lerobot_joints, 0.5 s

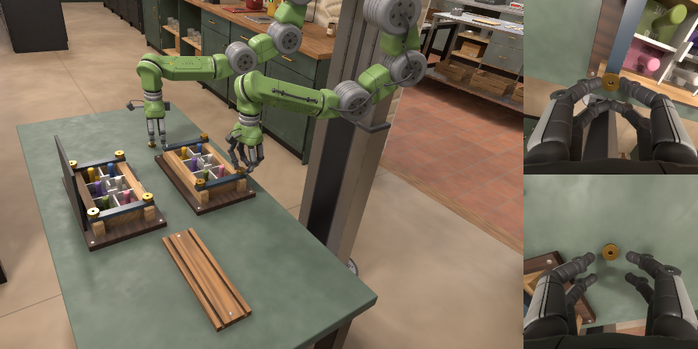R joints 14 7 46 39 144 112 -125, 553 -313 40, 0 0 -100, -27 -96 0, 44, tips 18 -30 147, 18 30 147, -18 30 147, -18 -30 147. L joints -22 -29 68 65 133 131 -100, 416 63 89, 0 0 -100, 27 -96 0, 19, tips 19 17 146, 18 -18 147, -18 -6 143, -18 5 142. Torso joints 830. Base. Camera 964 850 697, -51 -66 -55, -82 57 9
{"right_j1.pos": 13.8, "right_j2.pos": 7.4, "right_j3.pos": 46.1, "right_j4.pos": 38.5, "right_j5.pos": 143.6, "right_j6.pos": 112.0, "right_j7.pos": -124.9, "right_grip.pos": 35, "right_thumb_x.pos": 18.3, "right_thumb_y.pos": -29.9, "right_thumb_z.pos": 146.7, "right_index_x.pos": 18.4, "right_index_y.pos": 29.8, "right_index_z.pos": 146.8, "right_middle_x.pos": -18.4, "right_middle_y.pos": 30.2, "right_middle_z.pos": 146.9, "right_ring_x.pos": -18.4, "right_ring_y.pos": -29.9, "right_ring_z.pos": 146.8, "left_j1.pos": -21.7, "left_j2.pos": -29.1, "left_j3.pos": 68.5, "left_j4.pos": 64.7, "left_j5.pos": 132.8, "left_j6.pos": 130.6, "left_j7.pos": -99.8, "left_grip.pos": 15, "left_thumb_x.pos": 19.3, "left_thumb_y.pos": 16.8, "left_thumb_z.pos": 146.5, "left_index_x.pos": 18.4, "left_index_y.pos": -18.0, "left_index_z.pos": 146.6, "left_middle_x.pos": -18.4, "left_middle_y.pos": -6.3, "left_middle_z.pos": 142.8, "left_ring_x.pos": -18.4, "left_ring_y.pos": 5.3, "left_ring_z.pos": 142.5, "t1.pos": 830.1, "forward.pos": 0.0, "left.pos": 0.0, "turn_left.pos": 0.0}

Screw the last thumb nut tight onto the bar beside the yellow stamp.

{"right_j1.pos": 13.8, "right_j2.pos": 7.3, "right_j3.pos": 46.1, "right_j4.pos": 38.6, "right_j5.pos": 143.6, "right_j6.pos": 112.0, "right_j7.pos": -124.9, "right_grip.pos": 35, "right_thumb_x.pos": 18.3, "right_thumb_y.pos": -29.8, "right_thumb_z.pos": 146.7, "right_index_x.pos": 18.4, "right_index_y.pos": 29.9, "right_index_z.pos": 146.8, "right_middle_x.pos": -18.4, "right_middle_y.pos": 30.3, "right_middle_z.pos": 146.9, "right_ring_x.pos": -18.4, "right_ring_y.pos": -29.9, "right_ring_z.pos": 147.0, "left_j1.pos": -19.9, "left_j2.pos": -32.9, "left_j3.pos": 74.7, "left_j4.pos": 60.2, "left_j5.pos": 134.7, "left_j6.pos": 127.5, "left_j7.pos": -138.4, "left_grip.pos": 3, "left_thumb_x.pos": 18.3, "left_thumb_y.pos": 2.9, "left_thumb_z.pos": 141.5, "left_index_x.pos": 18.4, "left_index_y.pos": -1.0, "left_index_z.pos": 139.8, "left_middle_x.pos": -18.4, "left_middle_y.pos": 0.1, "left_middle_z.pos": 139.9, "left_ring_x.pos": -18.4, "left_ring_y.pos": -0.2, "left_ring_z.pos": 140.0, "t1.pos": 830.1, "forward.pos": -0.1, "left.pos": 0.0, "turn_left.pos": 0.0}
